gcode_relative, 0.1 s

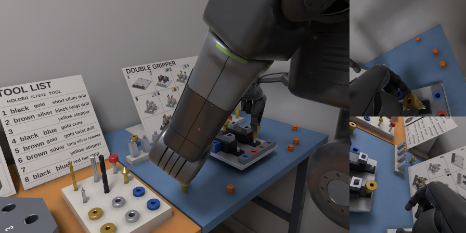R 536 -137 152, 0 0 -100, 25 97 0, 21, tips 15 22 124, 15 73 125, 6 44 74, -10 40 66, -22 39 60. L 344 -90 111, 0 0 -100, -53 85 0, 12, tips 16 -29 125, 16 -66 126, 7 -45 63, -10 -42 56, -22 -42 51. Base. Camera -187 456 425, 84 -42 -36, -46 -88 -4

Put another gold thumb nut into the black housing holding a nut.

T1 G91 G1 X0.0 Y0.0 Z0.0 A0.0 B0.0 C0.0 S21.2
T2 G91 G1 X-0.1 Y-0.2 Z-2.7 A0.0 B0.0 C0.0 S0.0
